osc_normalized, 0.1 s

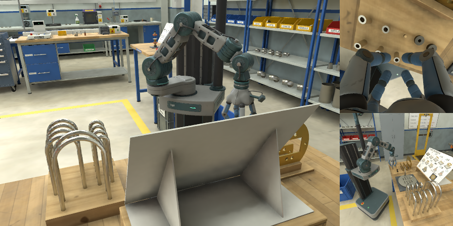R 296 334 79, 0 0 -100, 33 -94 0, 39, tips 0 -29 158, 29 0 157, 0 29 157, -29 0 157. Base. Camera 1393 470 561, -86 -35 -37, -37 93 -2

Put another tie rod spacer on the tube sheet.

[0.000, 0.006, -0.058, 0.000, 0.000, 0.000, 0.61, 0.000, 0.039, 0.000, -0.033, 0.000, -0.001, 0.000, -0.040, -0.001, 0.040, 0.000, -0.001, 0.000, 0.000, 0.000]
